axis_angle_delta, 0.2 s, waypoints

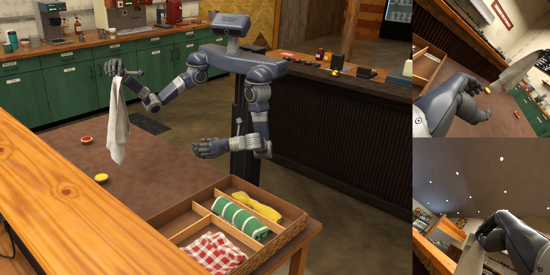R 653 -96 506, 60 76 -24, 15 19 97, 0, tips 14 47 121, 22 52 125, 3 54 125, -13 48 122, -28 50 109. L 450 185 221, 17 -97 -18, -99 -17 0, 46, tips 15 -16 125, 21 -78 126, 4 -77 126, -13 -78 122, -27 -80 110. Base. Camera 1449 1242 964, -63 -64 -44, -71 70 0

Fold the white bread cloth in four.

right position: 0.0 0.2 0.0; rotation: -0.80 -0.39 0.46 0.1; thumb: 0.4 1.8 -0.9; index: -0.2 -1.3 -0.6; middle: 0.1 -0.9 -0.4; ring: 0.0 0.0 0.0; little: 0.0 0.0 0.0
left position: 0.0 0.1 0.0; rotation: -0.96 0.12 0.26 0.1; gripper: 4.7; thumb: 0.0 0.0 0.0; index: 0.0 0.0 0.0; middle: 0.0 0.0 0.0; ring: 0.0 0.0 0.0; little: 0.0 0.0 0.0
